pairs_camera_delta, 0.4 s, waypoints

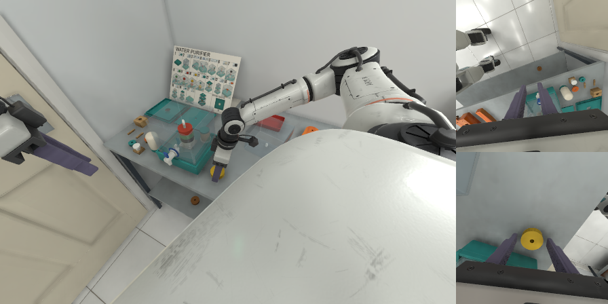R -40 73 661, -21 62 76, -20 73 -65, 77. L -334 31 386, 17 49 86, -77 -47 42, 30. Base. Head -49 49. Camera 570, 0 -66 -75

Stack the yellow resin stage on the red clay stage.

R: position x=+0 y=+5 z=+6 rotation rx=+0.1 ry=+0.0 rz=+0.1 grip=-6 | L: position x=+0 y=+0 z=+0
